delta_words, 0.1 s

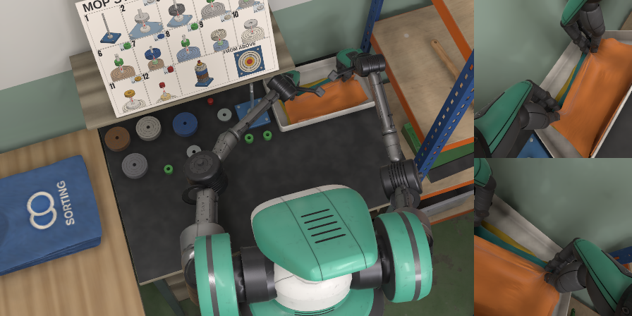R 262 1656 1013, 2 100 -3, -33 3 94, 0, tips 16 37 125, 23 51 126, 5 50 127, -13 47 122, -28 49 110. L 103 1655 945, 4 100 -6, -18 -5 -98, 0, tips 15 -44 125, 22 -57 126, 3 -55 126, -13 -47 122, -27 -49 109. Base. Camera 1709, -4 91 41, 100 4 0

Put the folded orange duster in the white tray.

R left 3 down 7 away 11 tipaway 0t501522491i497487495m500492496r500500499l500500500 L left 4 down 8 away 10 tipnear 1t502477491i498515494m501509496r500500500l500500500 B500500500
